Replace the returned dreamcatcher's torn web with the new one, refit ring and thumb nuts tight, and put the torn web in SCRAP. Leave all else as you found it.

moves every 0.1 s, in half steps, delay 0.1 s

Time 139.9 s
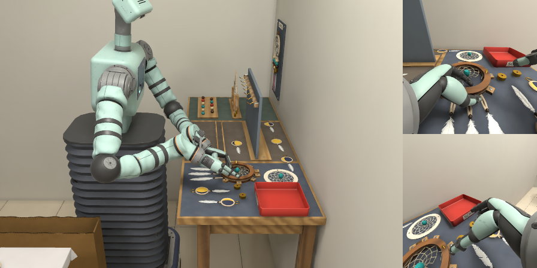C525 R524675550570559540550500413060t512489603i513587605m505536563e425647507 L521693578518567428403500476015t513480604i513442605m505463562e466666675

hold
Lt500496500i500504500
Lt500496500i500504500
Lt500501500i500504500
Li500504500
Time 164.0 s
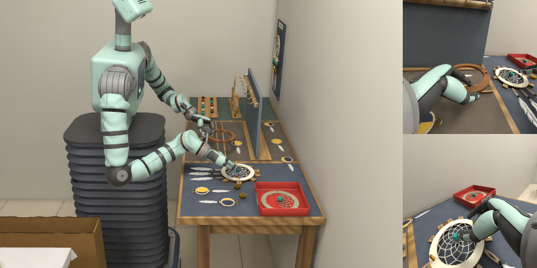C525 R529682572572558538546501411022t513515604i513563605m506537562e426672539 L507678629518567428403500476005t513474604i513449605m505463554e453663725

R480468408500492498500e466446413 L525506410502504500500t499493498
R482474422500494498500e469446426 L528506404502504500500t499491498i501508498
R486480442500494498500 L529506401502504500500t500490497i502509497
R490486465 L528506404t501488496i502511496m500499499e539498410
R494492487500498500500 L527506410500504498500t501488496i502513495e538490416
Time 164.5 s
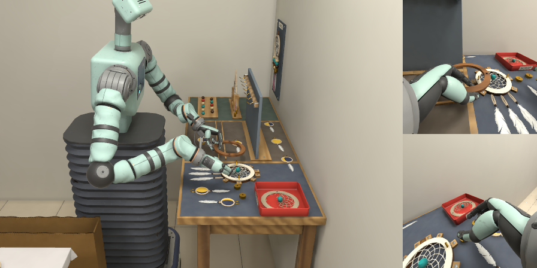C525 R525676551570557543552500415022t513515604i513563605m506537562e418659518 L515681603515568428402500480005t512473604i513449605m505463554e463667702

L523508421t501486495i502514495e530488426
L518512432500502500500
L517514444
R498496502 L514514453
L509510468
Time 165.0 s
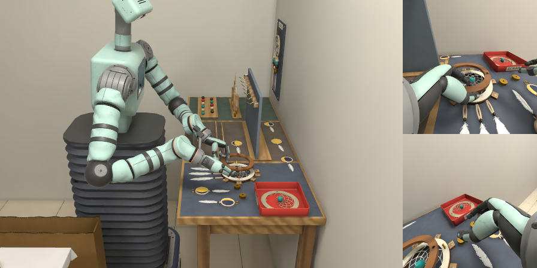C525 R524675550569557543553500415022t513515604i513563605m506537562e417657516 L521685582514568428402501482005t512472604i513449605m505462553e470664682

L502504487
Lt502489497i502512496
Lt501494499i501508498
Lt501495499i501506498
L498496502m500501501
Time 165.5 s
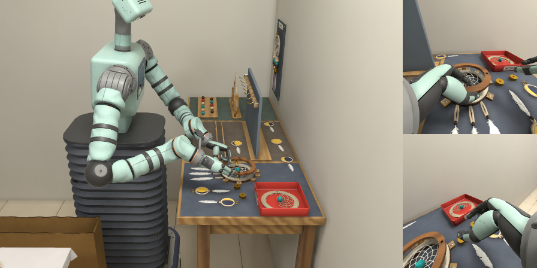C525 R524675551570557543553500415022t513515604i513563605m506537562e417657516 L522687579514568428402501482005t512473604i513449605m505462553e471663678

Rt499500500
Rt499497501i500504501m499500504
Rt499489501i502513501m499504519
Rt500481501i504518501m499523537
Rt500478498i505522498m500544538
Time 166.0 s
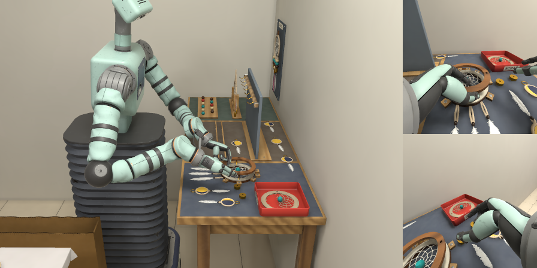C525 R524675550570557543553500415031t512510605i514571607m505537573e417657516 L522686579514568428402501482005t513473604i513448605m505463554e471663678

Rt501483498i506515498m498548525
Ri504508498m502533508
Rt500496499m501517500
hold
hold
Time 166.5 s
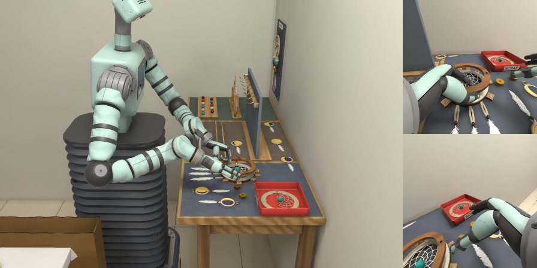C525 R524675550570557543553500415080t513490603i520589604m505587605e417657516 L522687579514568428402501482005t513473604i513448605m505463554e471663678

L495502497501490494500
L491508494500482490500e475510474
L493508497
L498504500500496498500
L499502504
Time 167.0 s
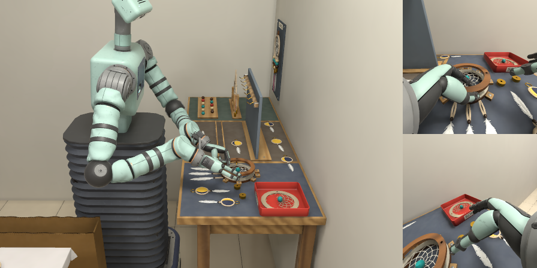C525 R524675550570557544553500415080t513489603i520589604m505589605e417657516 L521688578523568430404505474005t513473604i513448605m505463554e468664675

L497502505
hold
L494500499
L495500497
L500498498
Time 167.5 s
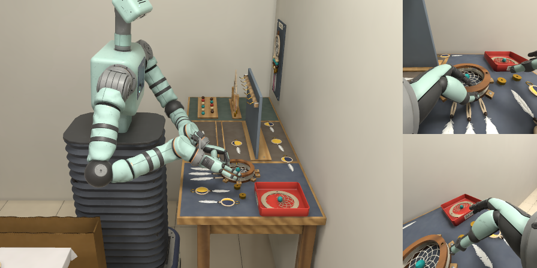C525 R524675551570557543553500415080t513489603i520589604m505589605e417657516 L520690578523567430404505473005t513473604i513448605m505463554e467665674

L502500502
L501502504
hold
hold
hold
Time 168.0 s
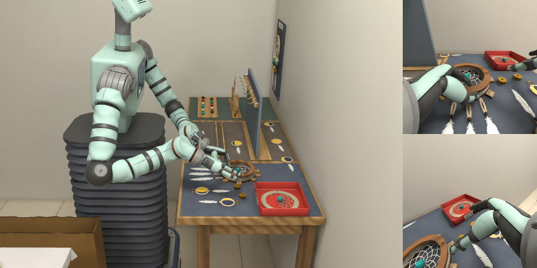C525 R524675551570557543553500415080t513489603i520589604m505589605e417657516 L521690578523567430404505473005t513473604i513448605m505463554e467665674

L498500502
L498502502502500500500
L498504502
L498504502
hold
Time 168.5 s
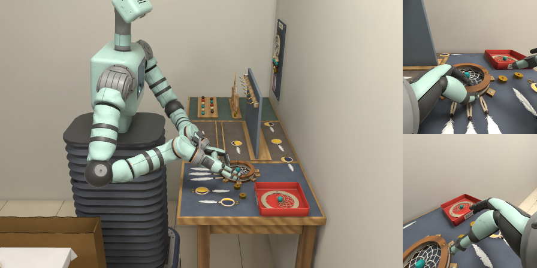C525 R524675550570557543553500415080t513489603i520589604m505589605e417657516 L521692578523568430404505473005t513473604i513448605m505463554e467665674

L498500502
hold
hold
Rt500503501i500497501m500497500 Lt501496499i500505499
Rt500508501i500492501m500491500 Lt500499500i500502500
